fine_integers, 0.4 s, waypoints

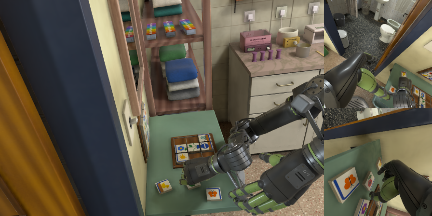R 480 -205 34, 12 -64 -76, 98 18 0, 38, tips 15 11 124, 15 83 125, 7 44 74, -10 40 65, -21 39 60. L 389 40 285, 29 -69 -66, -77 -58 27, 96, tips 15 12 123, 21 -106 124, 4 -106 125, -13 -107 122, -28 -104 102. Base. Camera 574 415 738, -3 -84 -54, -99 12 -12
48040,-20548,3404,16154,19477,-6014,3757,1452,1093,12421,1483,8318,12515,657,4383,7409,-955,4006,6544,-2120,3880,5977,38932,3958,28502,22406,-9569,7914,9600,1500,1197,12309,2112,-10563,12425,398,-10617,12531,-1257,-10692,12153,-2816,-10435,10223,0,0,0

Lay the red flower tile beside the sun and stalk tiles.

47980,-20509,1265,16254,19420,-6052,3774,1452,1115,12422,1487,8315,12514,658,4310,7342,-959,4007,6504,-2070,3889,5923,38931,3979,28498,22412,-9578,7923,9600,1500,1196,12309,2112,-10563,12425,398,-10616,12531,-1257,-10692,12153,-2816,-10435,10223,2,-3,0
